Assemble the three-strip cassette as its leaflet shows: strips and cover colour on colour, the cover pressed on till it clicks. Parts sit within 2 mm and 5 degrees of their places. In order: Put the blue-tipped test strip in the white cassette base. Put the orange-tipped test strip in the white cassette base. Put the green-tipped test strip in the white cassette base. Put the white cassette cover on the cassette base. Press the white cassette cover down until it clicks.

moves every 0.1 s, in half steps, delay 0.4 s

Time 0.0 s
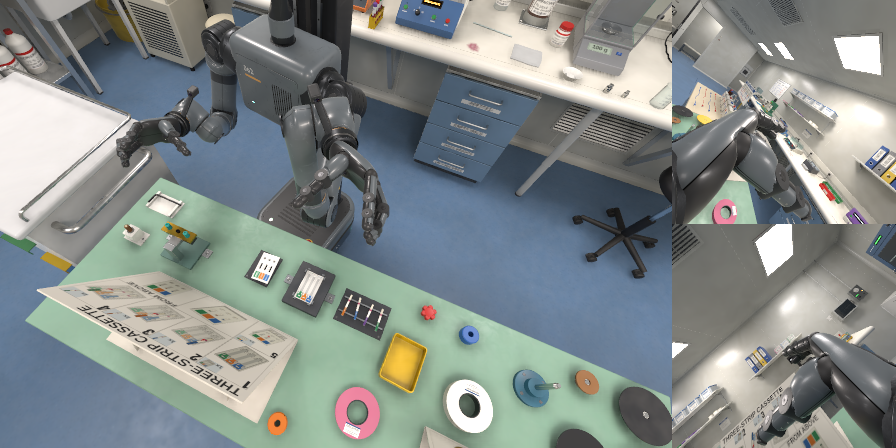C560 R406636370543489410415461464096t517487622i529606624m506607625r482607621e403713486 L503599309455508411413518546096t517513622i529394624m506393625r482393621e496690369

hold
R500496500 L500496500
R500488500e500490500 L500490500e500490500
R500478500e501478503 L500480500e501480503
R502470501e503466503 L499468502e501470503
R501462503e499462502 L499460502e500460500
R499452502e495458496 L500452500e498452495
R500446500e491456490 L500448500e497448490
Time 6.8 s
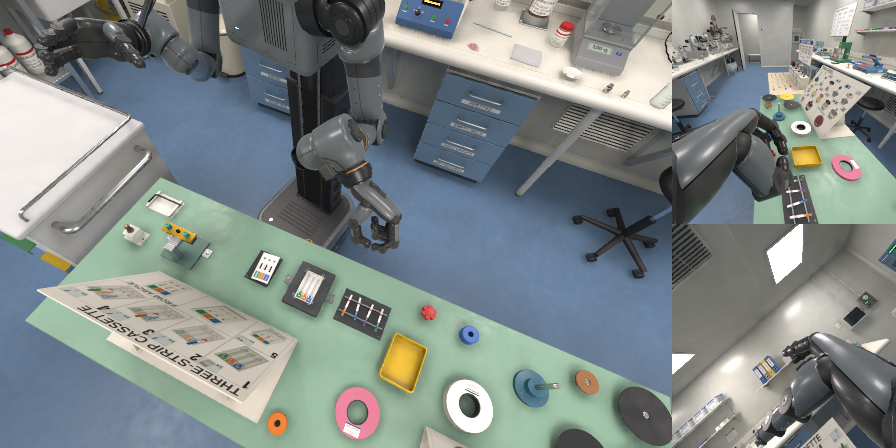C560 R406581370543489410415461464096t517487622i529606624m506607625r482607621e403658486 L523646314488582444403503525000t518465607i525443608m506456574r487459566e531658418

L508600497526490495500e490502486
L508602495526492495500e493500480
L508598490526492495500e487500472
L504582489524492494500
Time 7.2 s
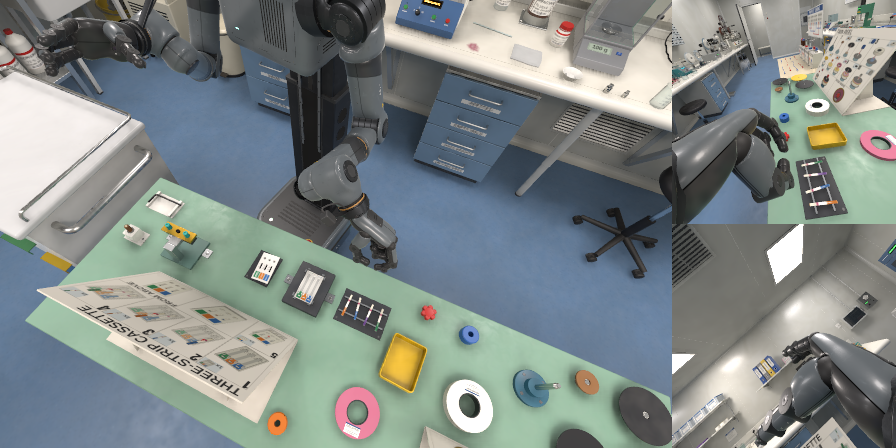C560 R406581370543489410415461464096t517487622i529606624m506607625r482607621e403658486 L526668314495592462402503519001t518466607i525441609m506456575r487459567e529658418

R500500500 L500562489521492495500
L498542493514494497500
L498524495509498499500e480500484
L499510497504500500500
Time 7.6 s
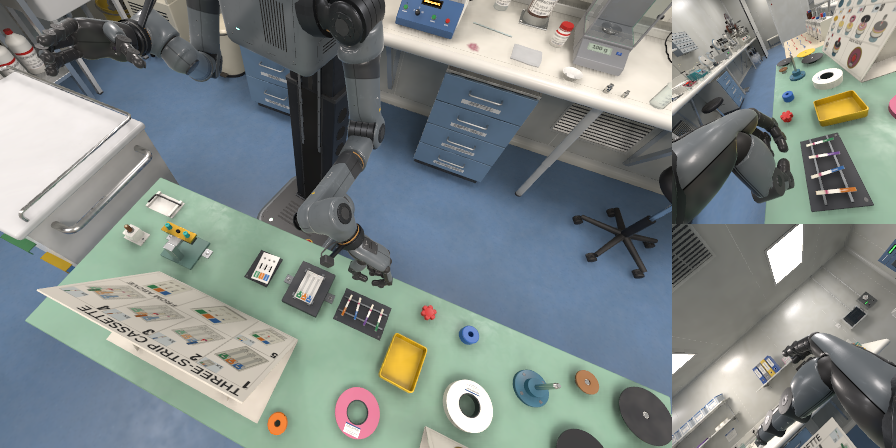C560 R406581370543489410415461464096t517487622i529606624m506607625r482607621e403658486 L528689313501598480401504513001t517466607i525441609m506456575r487459567e527658412

hold
hold
hold
L496502494
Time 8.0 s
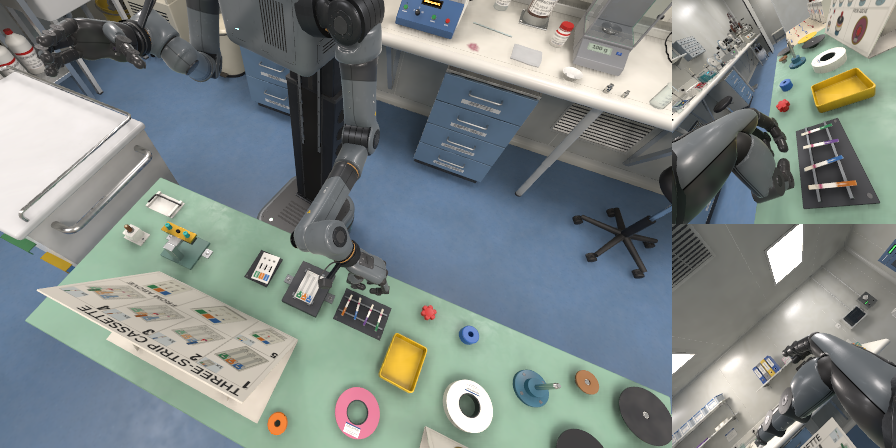C560 R406581370543489410415461464096t517487622i529606624m506607625r482607621e403658486 L528695312503599488401504511001t517466607i525441609m506456575r487459567e523658408

L492504486
L490510481
L488516481
L488524481
L491528484
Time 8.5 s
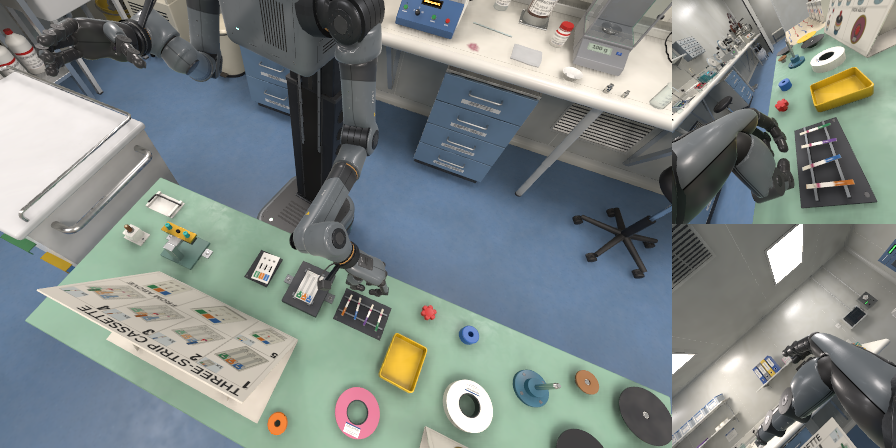C560 R406581370543489410415461464096t517487622i529606624m506607625r482607621e403658486 L527696310503599488401504511001t517466607i525441609m506456575r487459567e522658406

L493526489498502499500
L498522495
L498514499
L498506499
